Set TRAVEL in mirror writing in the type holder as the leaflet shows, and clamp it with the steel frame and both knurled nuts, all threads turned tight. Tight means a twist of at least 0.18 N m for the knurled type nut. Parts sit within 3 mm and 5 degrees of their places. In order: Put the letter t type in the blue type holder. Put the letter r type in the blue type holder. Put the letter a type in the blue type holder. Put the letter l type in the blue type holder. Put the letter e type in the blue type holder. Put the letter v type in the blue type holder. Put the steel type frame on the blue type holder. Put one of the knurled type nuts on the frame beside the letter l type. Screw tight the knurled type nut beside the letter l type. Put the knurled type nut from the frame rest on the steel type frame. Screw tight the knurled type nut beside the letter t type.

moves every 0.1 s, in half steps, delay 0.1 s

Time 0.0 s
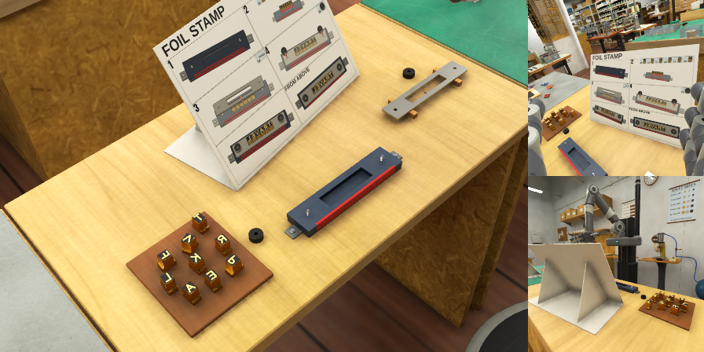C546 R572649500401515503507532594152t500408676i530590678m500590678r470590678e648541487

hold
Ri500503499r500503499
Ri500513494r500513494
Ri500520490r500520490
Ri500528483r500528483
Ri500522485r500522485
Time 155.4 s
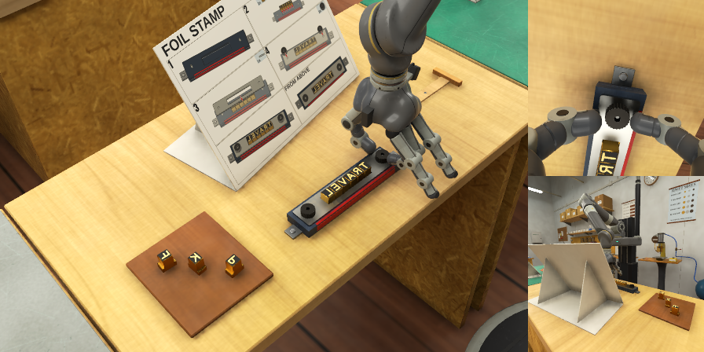C546 R542717466500600500584500446028t500474658i530625657m500525660r470624657e606580500

R501498502501422502500
R500500500500422500500e518532527
R499500498500426500500
R501502502500456500500
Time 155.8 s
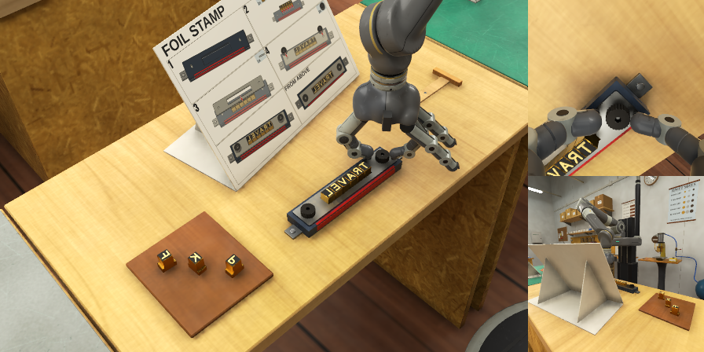C546 R542717466500600500600500503028t500474658i530625657m500525660r470624657e610587505

R500500500500486500500
hold
hold
Rt500504500m500496500
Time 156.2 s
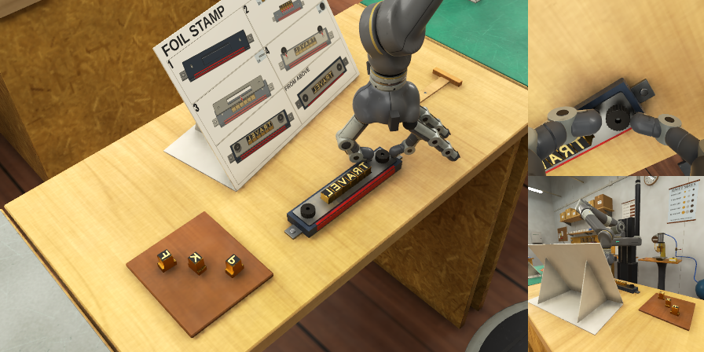C546 R542717466500600500600500510028t500474658i530625657m500525660r470624657e610587505

R500500500500504500500m500495500
R500500500500514500500t500504500m500499500
R500500500500528500500t500504500m500501500
R500500500500548500500e495484491
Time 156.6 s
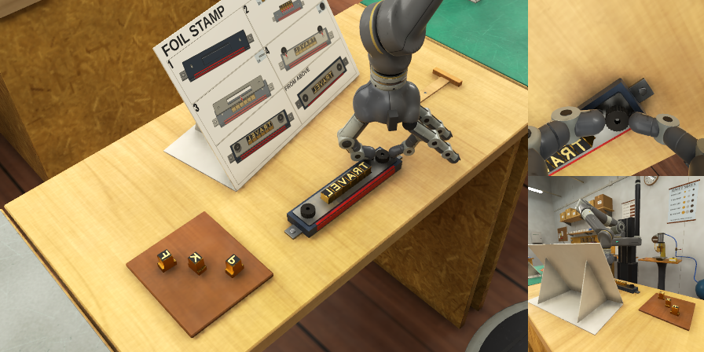C546 R542717467500600500600500498023t500477658i530625657m500524660r470624657e609586504

R499500498500568500500t500503500
R500500500500576500500t500500498i500499501m500494497r500499501
R501500502500576500500t500506496i500493506m500485493r500495505e486474478
R502500499500576500500t500511493m500477488r500493506
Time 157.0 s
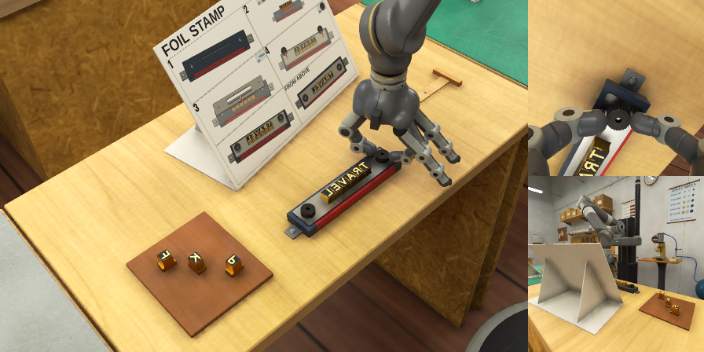C546 R542717466500600500584500446020t500479657i530623658m500522659r470623658e606580500

R500500500500576500500t500512493i500492506m500478488r500493506
R498500501500576500500t500513494i500492506m500479490r500492506e485476473
R498500501500576500500t500513493i500492506r500492506
R500502500500576500500i500492505r500492506
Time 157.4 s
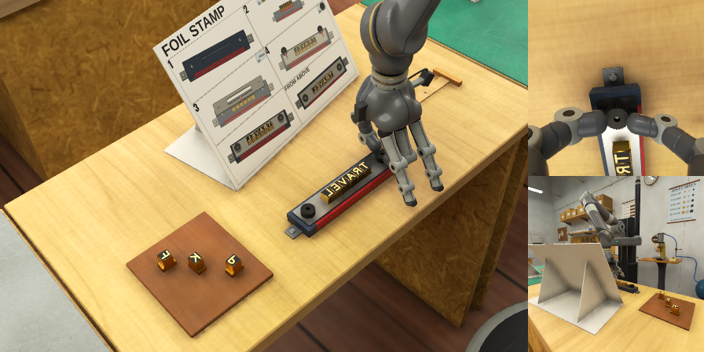C546 R542717466499600500539500408018t500480657i530613666m500521659r470614666e603574494

R500502500500572500500i500492505m500479489r500492505
R500502500499544498500i500492505r500492505
R500502500499516498500i500492505
Ri500492505r500494503
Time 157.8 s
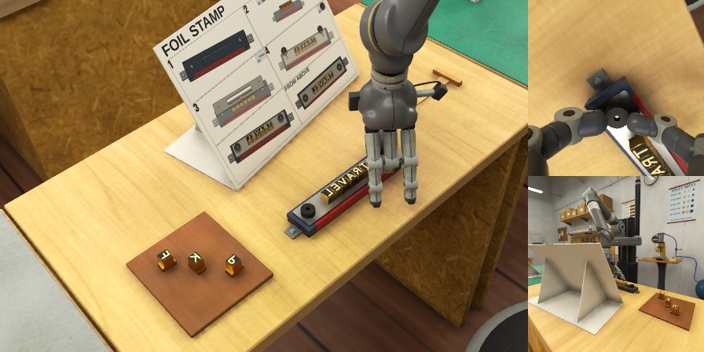C546 R542717467500600500506500400018t500480657i530604672m500521659r470605672e601571489

hold
R500502500500502500500i500496502r500496502
R500502500500516500500r500495502
R500502500500528500500e496498493
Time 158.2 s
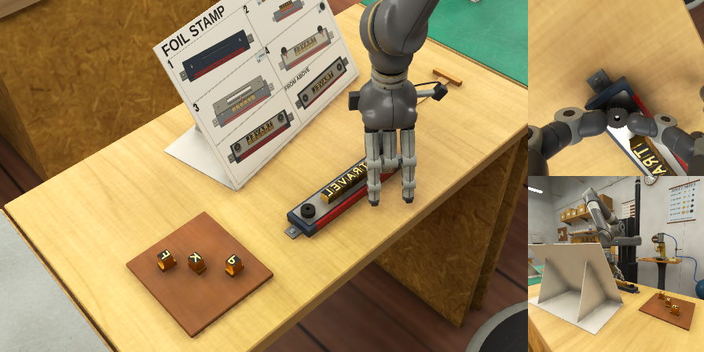C546 R542717467500600500501500400018t500480657i530597676m500521659r470599674e600570488

R500502500500520500500
Ri500498500r500497501
hold
hold
Rt500507496m500489495r500501500
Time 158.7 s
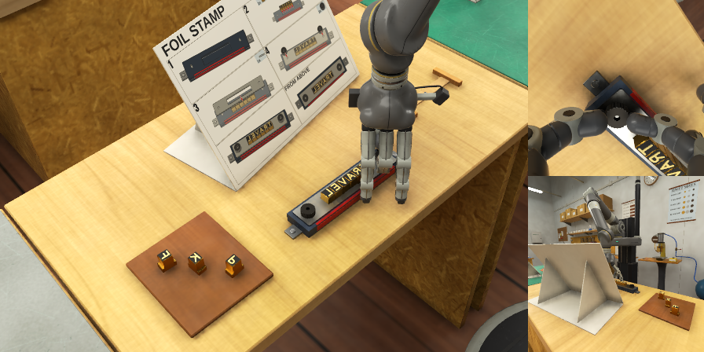C546 R542717467499600500493500400018t500479657i530595676m500521659r470594676e600570488

R500502500500498500500t500501500i500501500m500499500
R500502500500494500500t500498500m500501500
R500504500500484500500t500497500i500501500m500503500
R500504500502456499500t500497500
R500502500502426499500
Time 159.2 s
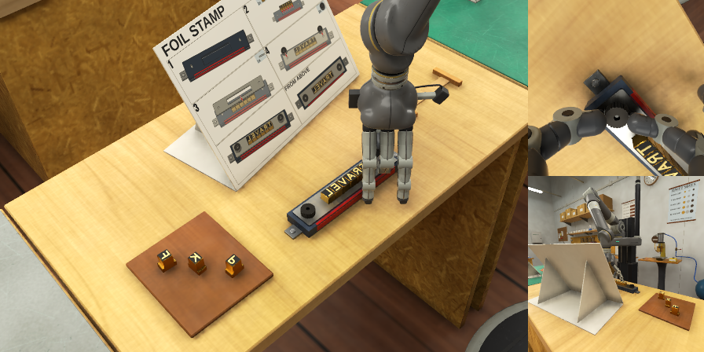C546 R542717466499600500503500400022t500477657i530596676m500523659r470596676e601571490

R500500500500414500500m500501500
R500500500500414500500e521532540
R500500500500414500500
R500500500500414500500t500498500i500510495m500499500r500511494
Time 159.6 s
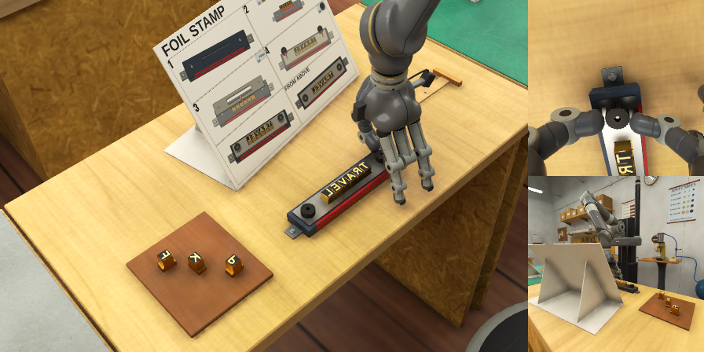C546 R542717466500600500563500422025t500476657i530596676m500524659r470596676e605578498

R500500500500412500500i500515491r500516491
R500500500500414500500i500514492r500515491e520536533
R500500500500414500500r500508495
R500502500500420500500i500504498
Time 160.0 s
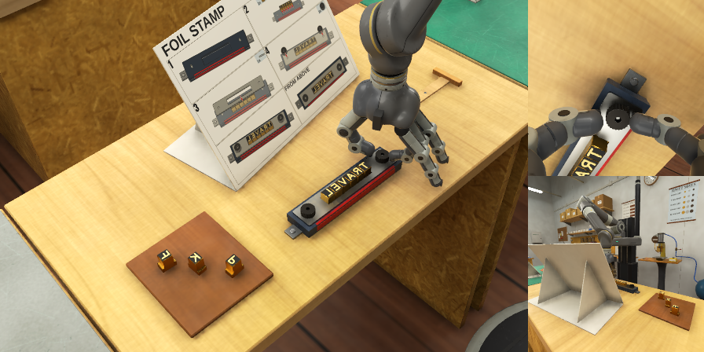C546 R542717466500600500598500479026t500475657i530610668m500524659r470611668e609585504

R500500500498452501500m500499501
R500500500500484500500
hold
hold
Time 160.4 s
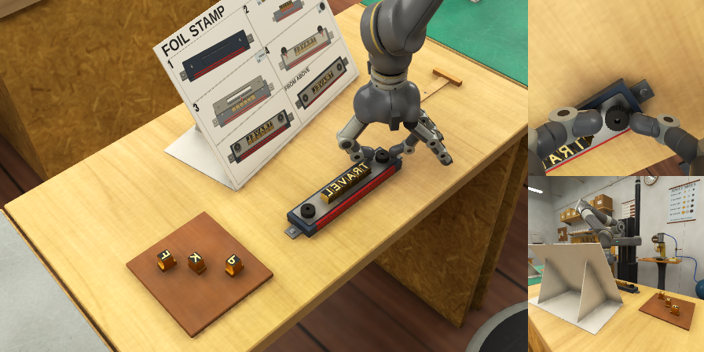C546 R542717466500600500599500510026t500475657i530613667m500523660r470612667e610587505

R500500500498502501500t500504500i500512490r500512490
R500500500498506501500t500505501
R500500500500514500500
R499500498500526500500t500504500e495494494
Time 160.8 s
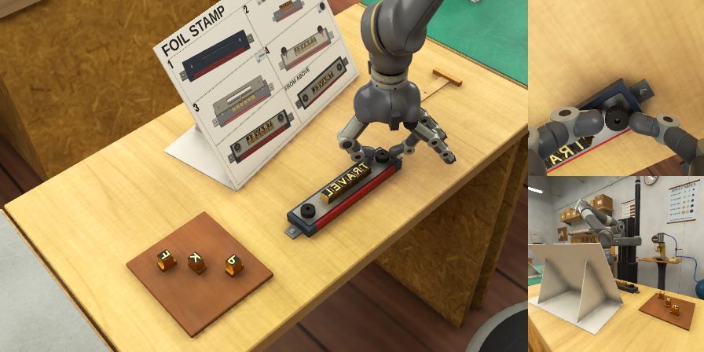C546 R542717467500600500600500506023t500478658i530623659m500523660r470622659e610586505

R499500498500548500500t500500499i500500499m500495498r500501500
R500500500500568500500t500505496i500494505m500486493r500498502e487478482
R500500500500576500500t500510493i500493506m500478488r500493506
R499500498500576500500t500512493i500492506m500477487r500493506
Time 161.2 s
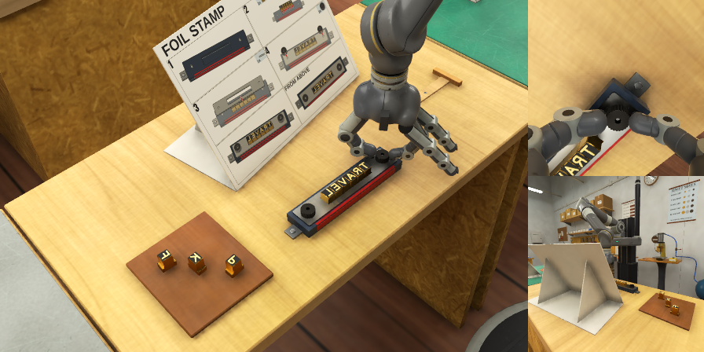C546 R542717466499600500594500466019t500479657i530621659m500522659r470623658e608582502

R500502500500576500500t500512494i500492506m500478489r500492506
R500502500499578498500i500492506r500492506e485478476
R498504501499578498500i500492505r500492506
R500506503500578500500t500513492i500492505r500492505
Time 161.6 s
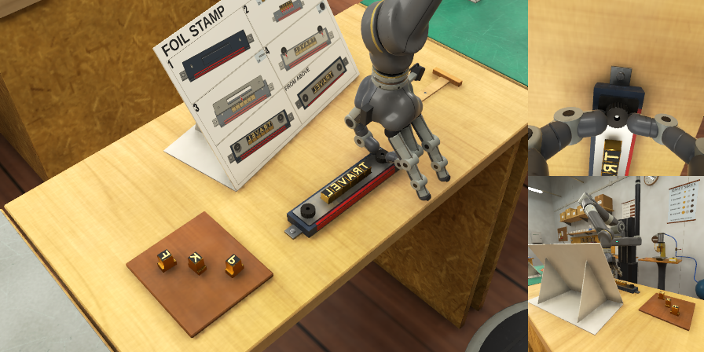C546 R542716466499600500559500419019t500479658i530612667m500521659r470613666e604576495

R503504503502578499500i500492505r500492505e484480472
R504504502499572498500i500492505r500492505
R507506502499546498500i500492504r500492505
Ri500493504r500492504
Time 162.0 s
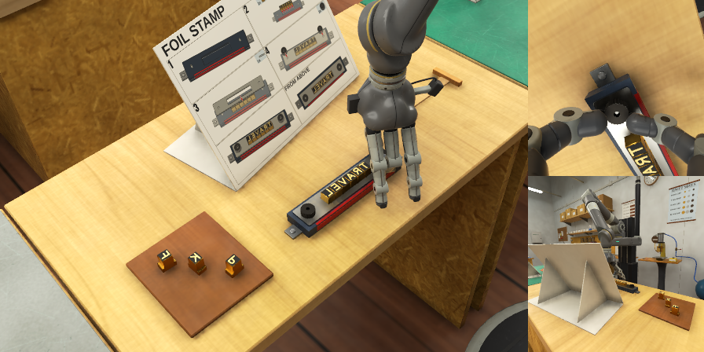C546 R541716466499600500509500400018t500479657i530602673m500521659r470604672e601572490

Ri500494503
hold
R511506501500504500500r500497501
R511506501500516500500
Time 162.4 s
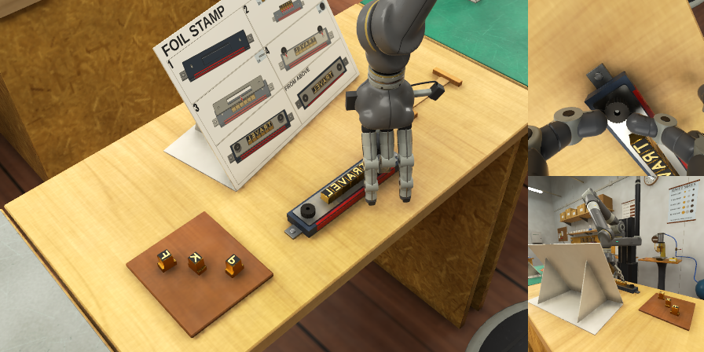C546 R541716466499600500506500400018t500479657i530596676m500521659r470597675e601571490

R511506501499528498500
R511506501499520498500
R513506500500508497500
hold
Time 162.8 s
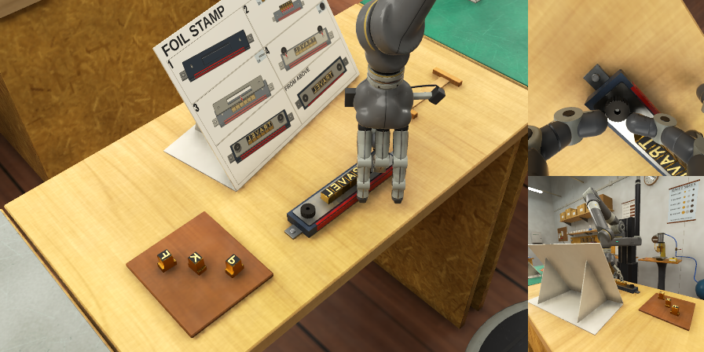C546 R541716467499600500493500400018t500479657i530595676m500520659r470595676e600571488

hold
R514506498500500500500t500510495m500484493
R514508498500498500500t500503498m500494498
R513508500499494498500t500499500m500501500
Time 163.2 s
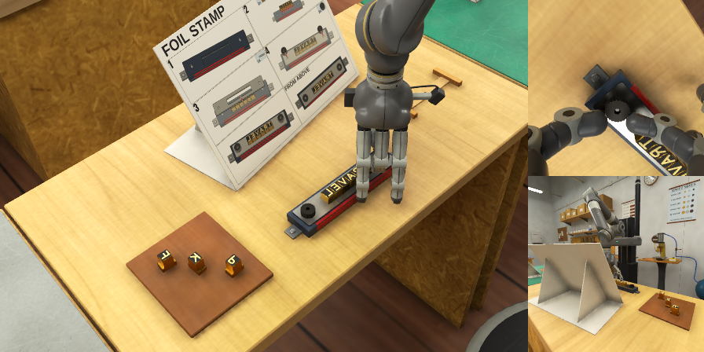C546 R541716467499600500493500400018t500479657i530595676m500520659r470595676e600570488

R513508500499484498500t500498500m500502500
R513508500499452498500t500496500m500504500
R504502499500422500500
R501502502500408500500t500497500m500502500e520530538
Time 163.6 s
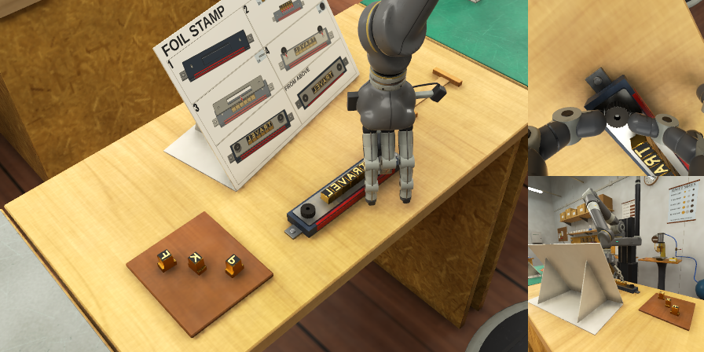C546 R542717466500600500519500402023t500477657i530595676m500523659r470595676e602574492

R500500500500412500500
R500500500501446502500t500498500i500504498r500504498
hold
Rm500499500
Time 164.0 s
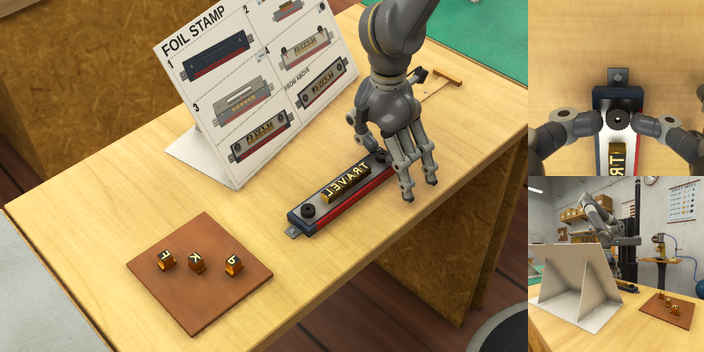C546 R542718466500600500565500424027t500475657i530597676m500525659r470597675e604577497

hold
Rt500504501i500526482m500497501r500526483
Rm500501501
Rt500504501
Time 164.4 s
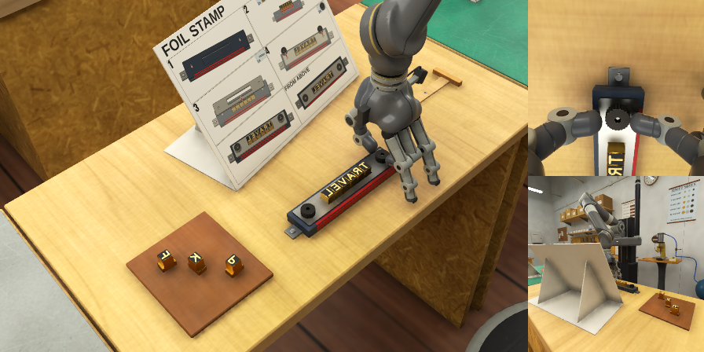C546 R542717466500600500565500424025t500475657i530611667m500524660r470612667e604577497

Rt500503500r500507494
Rt500503500
Rt500498500
Rt500500499i500499502m500495498r500499501
Rt500503498i500495504m500491496r500493506
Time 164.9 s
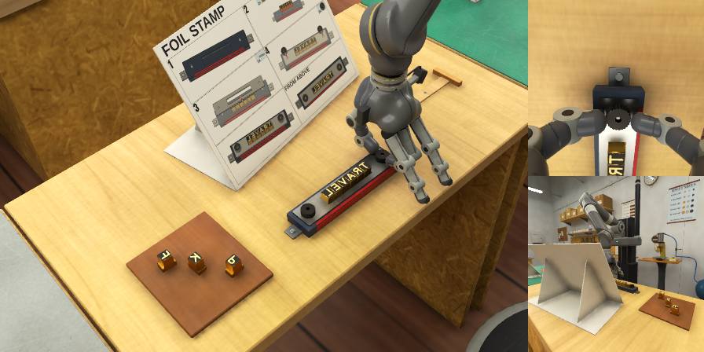C546 R542717466500600500564500424024t500477658i530624657m500525660r470624657e604577497

Rt500505497i500493506m500489495
Ri500492506r500492506
Rt500505498i500492506r500492506
Ri500492506m500491496r500492506
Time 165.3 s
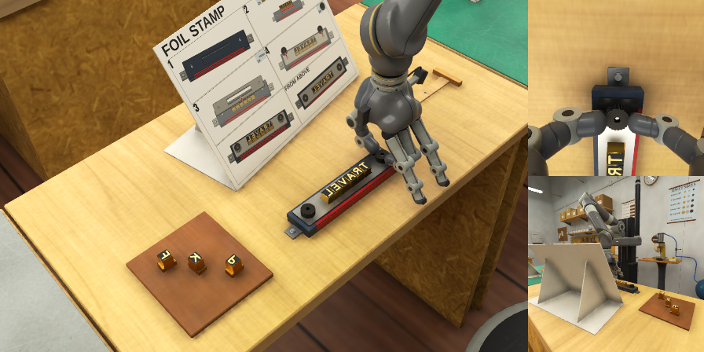C546 R542718466500600500565501424020t500479657i530616664m500522659r470615665e604577497

Rt500505498i500492505m500490496r500492505
Ri500492505r500492505
Rt500505498i500492505r500492505
Ri500492505r500492505
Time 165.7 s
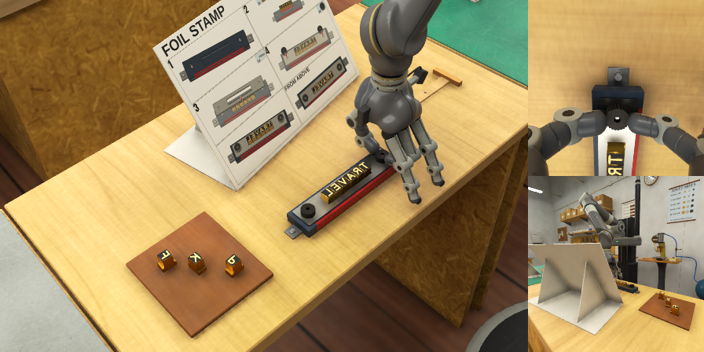C546 R542718466500600500565501424020t500479657i530606670m500522659r470606671e604577497

Ri500492504r500492504
Ri500492504r500495502
Ri500493503r500497501
R498500501499506498500r500496501
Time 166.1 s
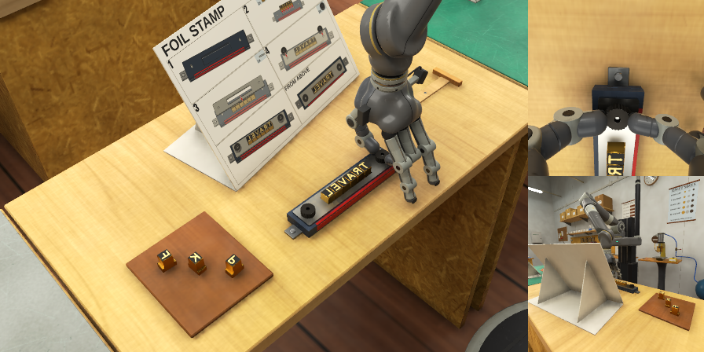C546 R542717466500600500565501424020t500479657i530597675m500522659r470598675e604577497

R500500500499516498500
R500500500500522500500
R501500502500524500500
R503500500500524500500t500502499m500495498r500500501
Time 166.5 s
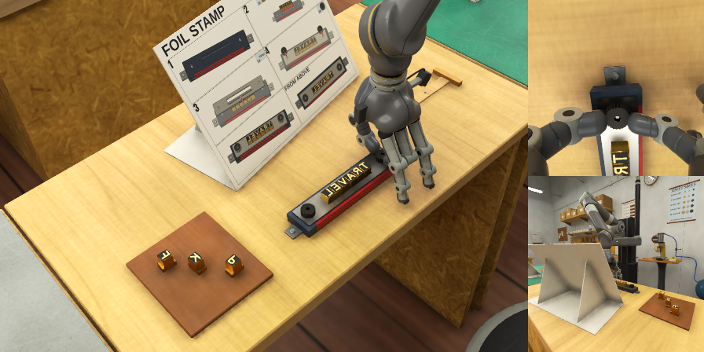C546 R542717466500600500552500415019t500479657i530595676m500522659r470594676e603576495

R503500500500526500500
R503502500500526500500t500503499m500494498
R502502499500526500500t500504498
R499500498500524500500t500505498m500492497
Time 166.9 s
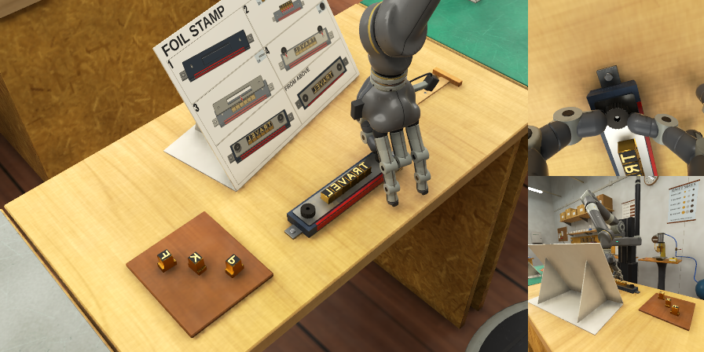C546 R542717466500600500535500406019t500479657i530595676m500521659r470594677e602573492

R500500500500518500500m500491497
R500502500500510500500t500506497m500491496
hold
Rt500507497m500490496
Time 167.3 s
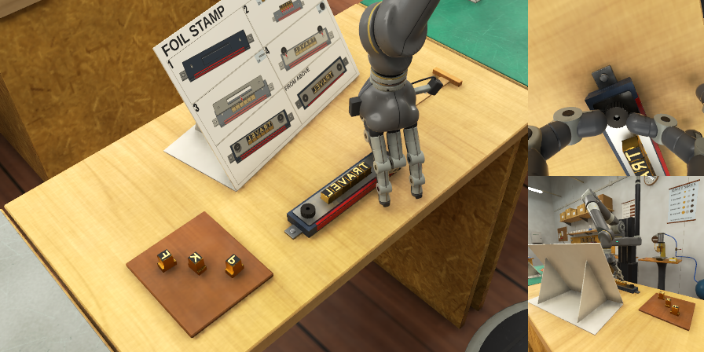C546 R542717466500600500526500404018t500479657i530595676m500521659r470594677e601573491

hold
Rt500503499m500495499e485482470
Rt500500499m500499500e483478465
Rt500498500m500501500
Rt500497500m500503500
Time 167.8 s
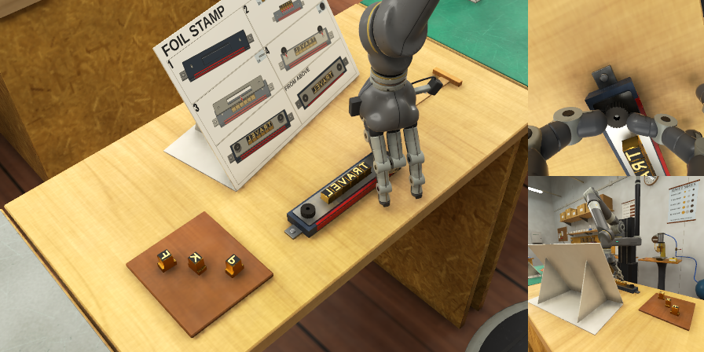C546 R542717466500600500526501404020t500478657i530595676m500521659r470594677e599570486

Rt500496500m500504500
hold
Rm500502500
Rt500497500i500514493r500515492
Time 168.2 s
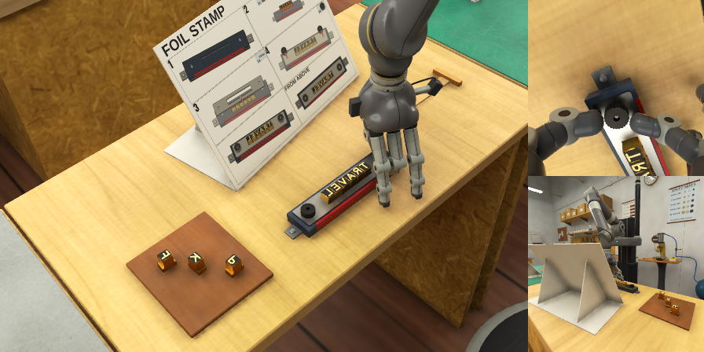C546 R542717466500600500526500404027t500475657i530595676m500525659r470594677e599570486

Rt500497501i500517491m500501501r500519490
Ri500520488r500518489
Ri500517488r500513490
Ri500513490r500510492
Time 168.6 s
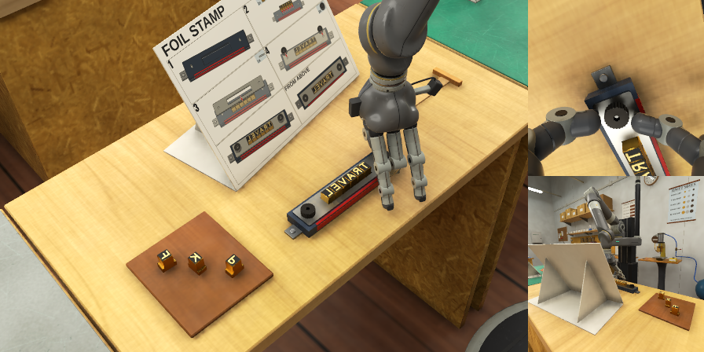C546 R542717466500600500526500404031t500472658i530613666m500526660r470613667e599570487

Ri500509493r500510492
hold
Rr500504497
R503498500t500505500m500495500
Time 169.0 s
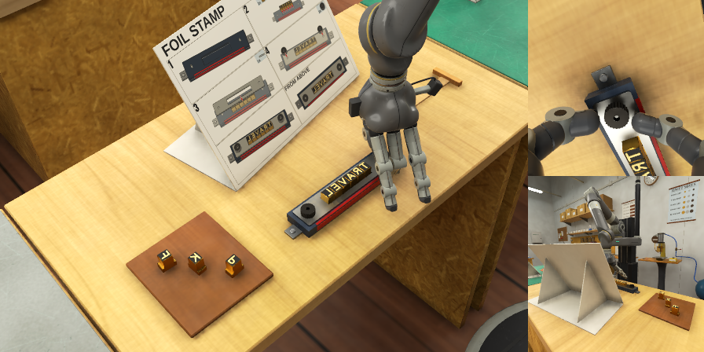C546 R542717466500600500526500404031t500472658i530625657m500526660r470624658e599570487

R503496500499500498500r500501499
R503494500m500495500
R501496502t500503500m500495500
Rt500503500m500499500
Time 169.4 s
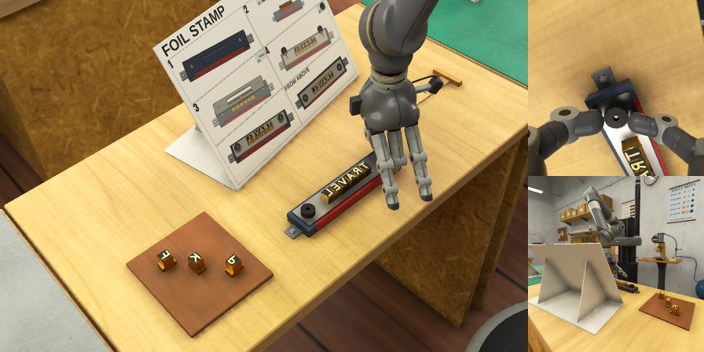C546 R543717466500600500526500404022t500476658i530625657m500521660r470625657e600569487

Rt500503500m500501500
Rt500504500
R500498500t500499499m500498499
Rt500501498i500498501m500493497r500497502
R502494499i500497502r500495504
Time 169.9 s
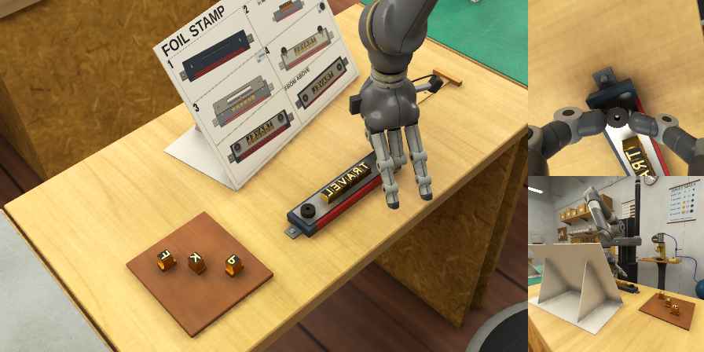C546 R542716466500600500526500404020t500478658i530625657m500522660r470625657e600569487

R500492500i500496503r500494505
R498492501t500502499i500495504m500495498
R500494500t500503499m500494498r500496504
R501496502t500503499i500495504m500494498r500496503
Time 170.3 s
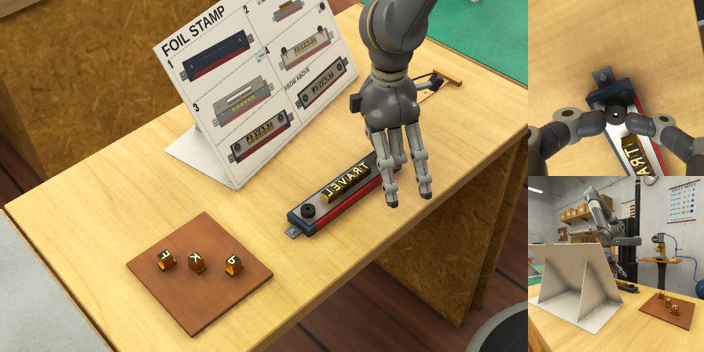C546 R542715466500600500526500404014t500479657i530619661m500517658r470619662e600568487

Rt500504499i500495504m500495498r500496503
R500498500t500503501i500507494m500498502r500507493
Rt500503502m500499503
Rt500503502m500498503
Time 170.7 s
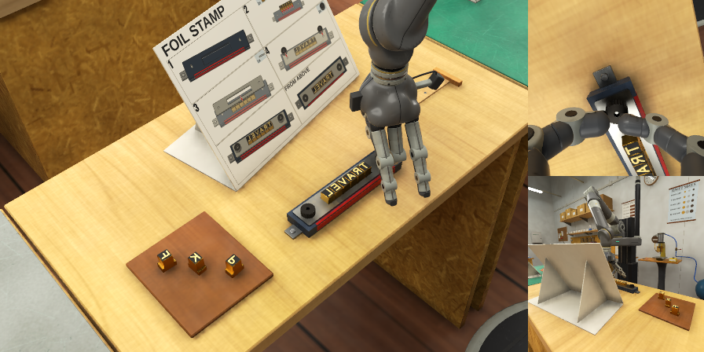C546 R542714466500600500526500404006t500483657i530619662m500512658r470619662e601568487

Rt500504501m500496501r500504497
Rt500499500m500502500r500501500
R500500500500494500500t500490500m500513500
R500500500500484500500t500487501m500515500r500499501
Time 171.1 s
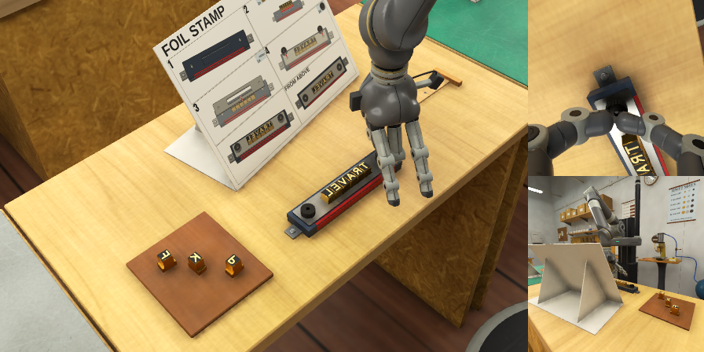C546 R542714466500600500527500404004t500484658i530624657m500511660r470625656e601568487

R500500500500478500500t500490500
R501500502500478500500
R500502500501478502500
R500504500500478500500
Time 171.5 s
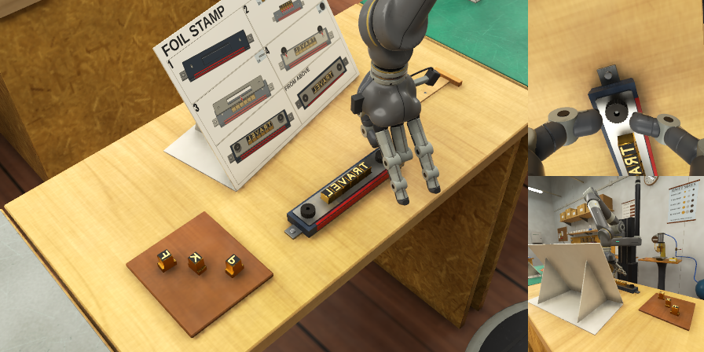C546 R542714467500600500542500409028t500474658i530624657m500525660r470624657e602569489

R500508500500478500500
R500512500500480500500
R502512499500486500500
R500510500500490500500
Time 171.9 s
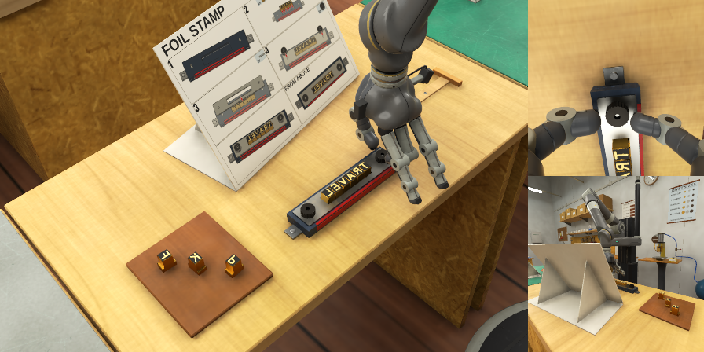C546 R542717466500600500556500417029t500473658i530624657m500525660r470624657e601572491

R500506500500494500500
hold
R500500500
hold
Rt500503500m500498500
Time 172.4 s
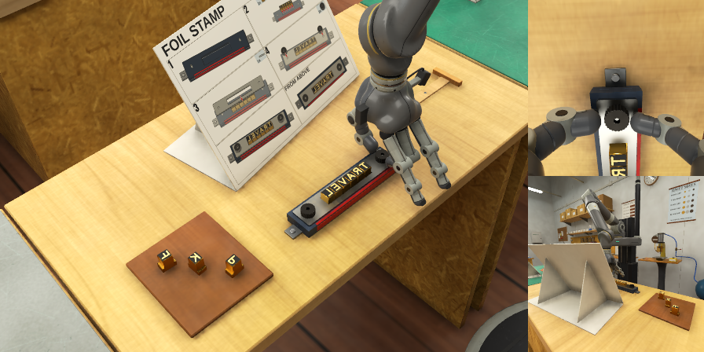C546 R542718466500600500559500419029t500473658i530624657m500525660r470624657e601573491

Rt500506500m500495500
Rm500495500
R500500500500502500500m500500499
R500500500500504500500t500499499m500497498
R500500500500512500500t500504497i500497503m500488494r500496504
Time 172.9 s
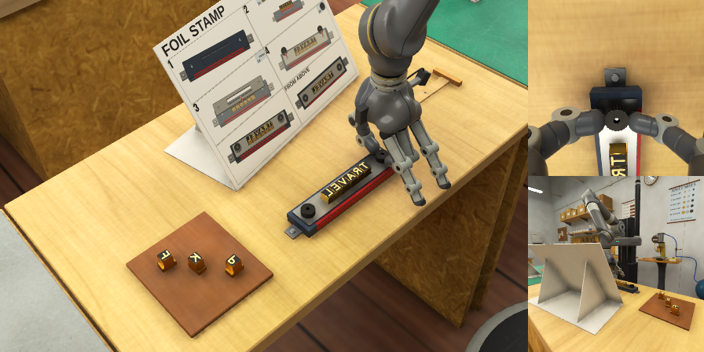C546 R542718466500600500558500419023t500477658i530624657m500523660r470624657e601573491

R500500500500524500500t500510494i500494505m500479490r500493506
R501500502500534500500t500513493i500493506m500477488r500493506
R500500503500538500500i500492506r500492506
R500500503500528500500t500513493i500492506m500478488r500492506
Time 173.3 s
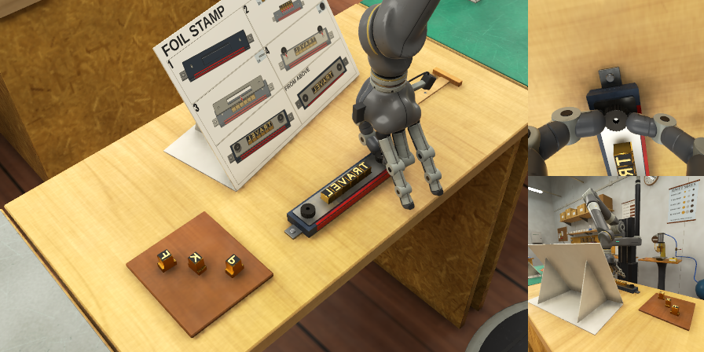C546 R542718466500600500541500409019t500478657i530619662m500520659r470618663e599571488

Rt500513494i500492506r500492506
Ri500492505r500492505
Ri500492505r500492505
Ri500492505
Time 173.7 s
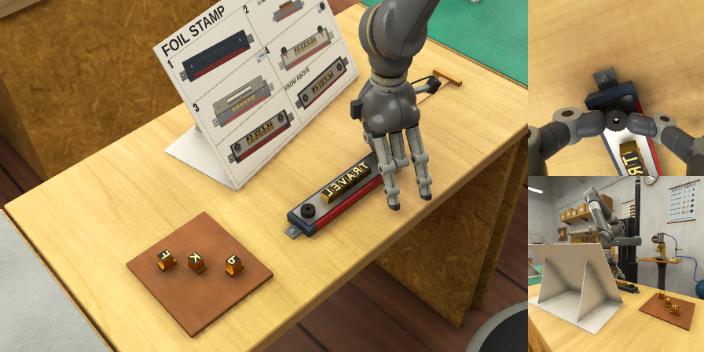C546 R542718466500600500533500406018t500479656i530609669m500520659r470608670e599570487

R500500500500506500500i500492505r500494504
R502500496500514500500i500492504r500495503e499498498
R500500494500522500500i500493503
R500500494498528501500i500495502r500499500
